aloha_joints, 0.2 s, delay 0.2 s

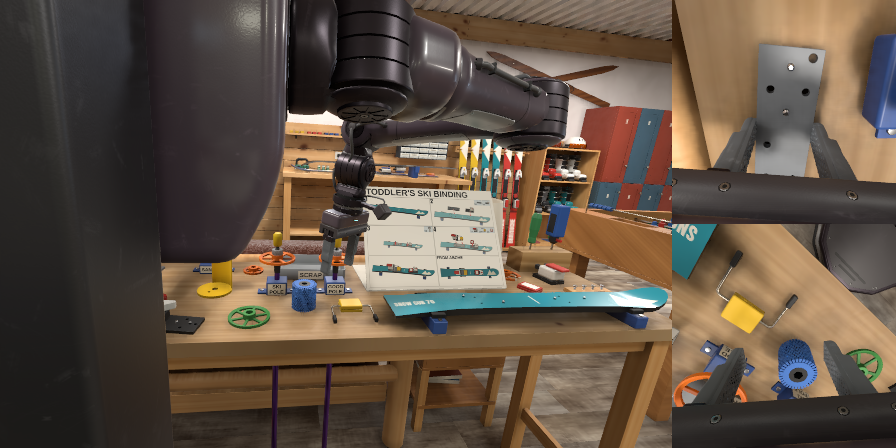R joints 76 72 -86 122 -78 -7 95, 387 -265 128, 5 10 -99, -69 72 4, 74. L joints 77 5 -143 15 -54 44 26, 655 270 14, 0 0 -100, -99 10 0, 51. Torso joints 788. Base. Camera -286 -148 385, 96 -15 -24, -14 -99 6
[1.344, 0.080, -2.493, 0.263, -0.938, 0.776, 0.458, 0.46, 1.329, 1.255, -1.507, 2.131, -1.359, -0.126, 1.654, 0.67, 0.788, 0.000, 0.000, 0.000]

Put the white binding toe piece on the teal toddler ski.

[1.355, 0.090, -2.456, 0.275, -0.966, 0.749, 0.428, 0.37, 1.462, 1.013, -1.689, 2.139, -1.337, -0.155, 1.783, 0.67, 0.788, 0.000, 0.000, 0.000]
